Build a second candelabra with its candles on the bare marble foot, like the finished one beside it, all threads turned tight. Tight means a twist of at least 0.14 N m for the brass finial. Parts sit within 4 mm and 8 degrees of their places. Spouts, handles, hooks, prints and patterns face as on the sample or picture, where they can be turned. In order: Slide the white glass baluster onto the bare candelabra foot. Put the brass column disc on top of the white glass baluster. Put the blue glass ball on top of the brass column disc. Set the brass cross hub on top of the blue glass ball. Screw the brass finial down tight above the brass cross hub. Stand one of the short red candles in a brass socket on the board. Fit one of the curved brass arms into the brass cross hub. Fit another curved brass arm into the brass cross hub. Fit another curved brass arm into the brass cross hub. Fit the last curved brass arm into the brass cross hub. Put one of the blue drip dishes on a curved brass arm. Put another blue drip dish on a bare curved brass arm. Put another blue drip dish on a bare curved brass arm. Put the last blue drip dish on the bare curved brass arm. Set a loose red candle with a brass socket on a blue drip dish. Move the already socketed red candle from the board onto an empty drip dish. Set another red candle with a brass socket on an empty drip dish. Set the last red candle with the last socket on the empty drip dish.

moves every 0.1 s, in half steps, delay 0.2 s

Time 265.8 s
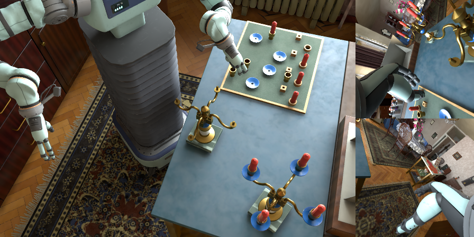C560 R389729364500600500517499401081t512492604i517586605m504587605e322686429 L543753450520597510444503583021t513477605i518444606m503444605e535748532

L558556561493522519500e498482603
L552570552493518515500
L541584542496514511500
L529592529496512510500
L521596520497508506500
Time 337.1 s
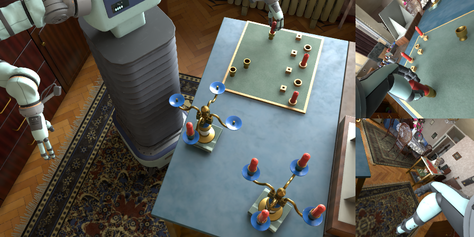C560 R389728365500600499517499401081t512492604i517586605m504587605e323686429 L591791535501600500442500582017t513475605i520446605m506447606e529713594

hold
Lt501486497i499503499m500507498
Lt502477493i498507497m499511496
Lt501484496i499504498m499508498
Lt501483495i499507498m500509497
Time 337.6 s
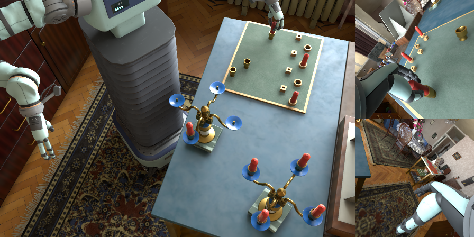C560 R389728365500600499517499401081t512492604i517586605m504587605e323686429 L591791535501600500442500582014t513474604i520448605m505447605e529713594

Lt502481493i499509497m500511496
L500500500t502480492i498510497m500512495
L500486500t502479492
L498466498
L492448486500502500500t501478491i498510496m499513494
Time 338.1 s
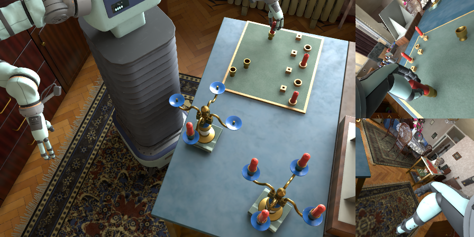C560 R389728365500600499517499401081t512492604i517586605m504587605e323686429 L591790535501600500442500582013t513473604i520448605m506447605e529711594

L485438467500506500500t502477491i498511496
L472442440500510500500t502474489i498512495m499515493
L462452418500512500500t503472487i498513495m499516492
L457460409498514500500
L457462407498516500500
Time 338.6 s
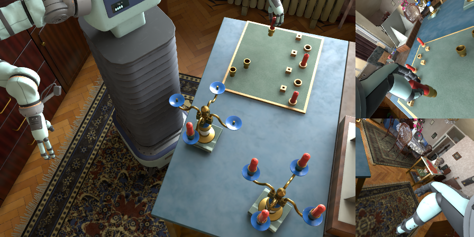C560 R389728365500600499517499401081t512492604i517586605m504587605e323686429 L585775523501600501448500585013t513473604i520448605m506447605e534699594

L458462405500514500500
L456464405500514500500
L453466407498516500500e536506458
L451464408498516502500e534514455
L449464410498514502500
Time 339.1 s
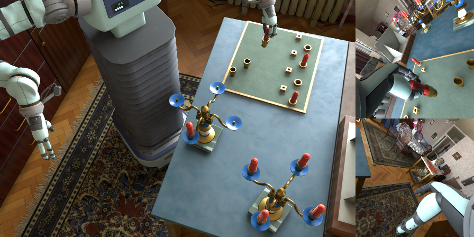C560 R389728365500600499517499401081t512492604i517586605m504587605e323685429 L573764497502600501461500592013t513473604i520448605m506447605e543699585

L446464413500514500500
L444462415500516500500
L439462416498516500500
L435462420498516500500
L432462423498516500500
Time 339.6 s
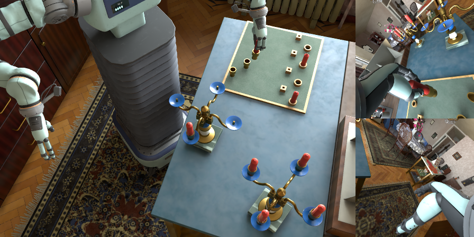C560 R389728365500600499517499401081t512492604i517586605m504587605e323685429 L558753473503600500474500597013t513473604i520448605m506447605e552705569

L429462429498516500500
L425462432500516502500e520524410
L422462436500516502500
L419462439498516500500
L414462444498516500500
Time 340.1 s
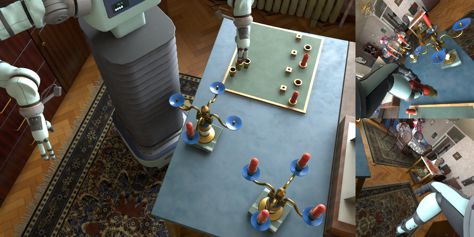C560 R389728364500600499517499401081t512492604i517586605m504587605e323685429 L538743453503600500489500599013t513473604i520448605m506447605e558713545

L412462448498516500500
L411462452498516500500m498517491
L410462456498514500500t502473487e490488395
L408466458500514502500e482484395
L406468457500516502500e474478396
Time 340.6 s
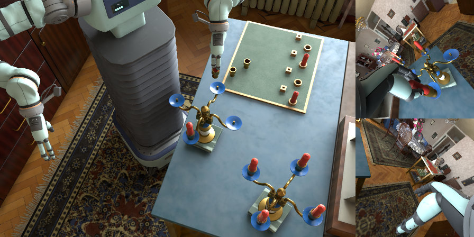C560 R389729364500600499517499401081t512492604i517586605m504587605e322686429 L513732438504600499503501600012t513473604i520448605m506447605e558712516

L406472455498516500500e465478398
L406486457498516500500e458486405
L414510461500514500500e453504423
L427534467500512502500
L456544482498508502500
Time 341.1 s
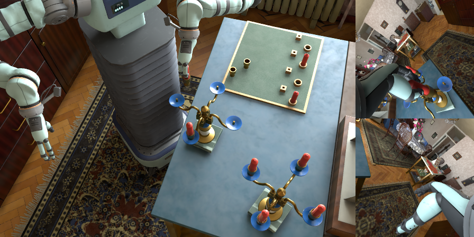C560 R389729364500600500517500401081t512492604i517586605m504587605e322686429 L488727425505600499518501598012t513473604i520448605m506447605e547709490

L487544496
L500526502
L503510505
hold
Lt502473489i498512496
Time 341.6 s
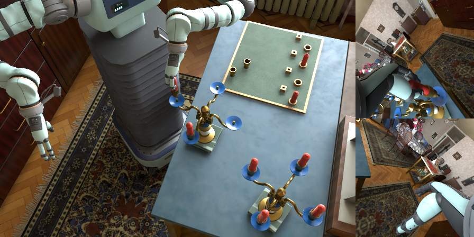C560 R389728364500600499517499401081t512492604i517586605m504587605e322685429 L482735422504600498521502598012t513473604i520448605m506447605e543715488

L500502502
L499510504496500497500
L499518506495500495500
L499520506495500495500
L499520506495500495500
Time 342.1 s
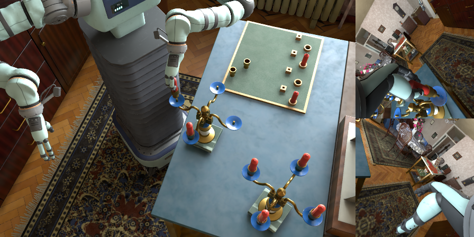C560 R389729364500600500517499401081t512492604i517586605m504587605e322685429 L482737422506600496521503598013t513473605i520448605m506448605e542717488

L499518504495500495500
L500516502
L500516502
L502516502
L502516502
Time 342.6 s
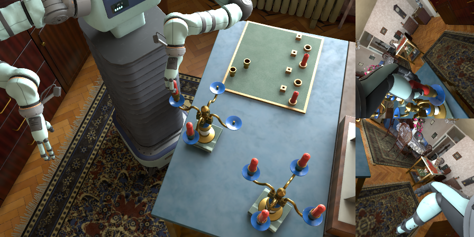C560 R389729364500600500517499401081t512492604i517586605m504587605e322685429 L481742422509599493521505598013t513473605i520448605m506448605e542720490

L502516502
hold
hold
hold
hold
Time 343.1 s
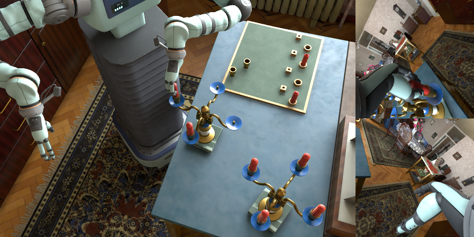C560 R389729364500600499517499401081t512492604i517586605m504587605e322685429 L482744422509599493522505598013t513473605i520448605m506448605e541722491

hold
L501500504
hold
L501502504
hold
Lt501473488m498518490
Lt501479492i499509497m499514493
Lt500493498i500503499m499505498
Lt501500500i500499500m499500500
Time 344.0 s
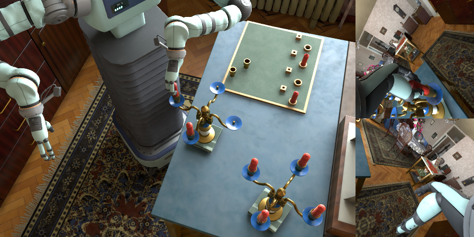C560 R389729364500600499517499401081t512492604i517586605m504587605e322685429 L482745423509599493522505598013t513473605i520449605m508448605e541722491

Lt501501500i499498500m499498500
Lt500501500i499497500m499498500
Lt500501500i499497500m499498500
Lt500506500i500494500m500495500
Lt500509499i500490500m500491499
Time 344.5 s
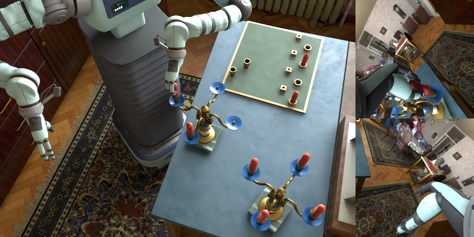C560 R389729364500600499517499401081t512492604i517586605m504587605e322685429 L482745423509599493522505598018t513476605i519446605m506445606e541722491

Li501493500
Lt500504500m499496500
hold
hold
L502498502
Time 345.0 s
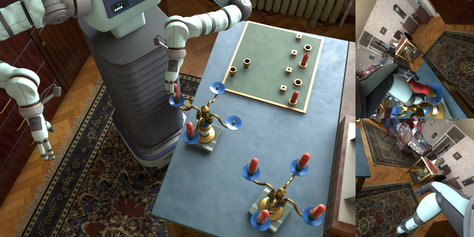C560 R389729364500600499517499401081t512492604i517586605m504587605e322685429 L482744423509599493522505598035t513484605i520437605m505437605e541722491

L499484504
L499466506
L503444509
L514434511502496500500
L551466513502486502500
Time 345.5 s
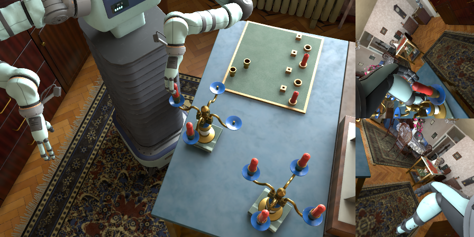C560 R389729364500600499517499401081t512492604i517586605m504587605e322685429 L482737423509599493521505598035t513484605i520437605m505437605e543717489

L584508517502478502500e536502551
L600532521502474502500
L602538520502474502500
L598540519500476502500
L596542519500476500500
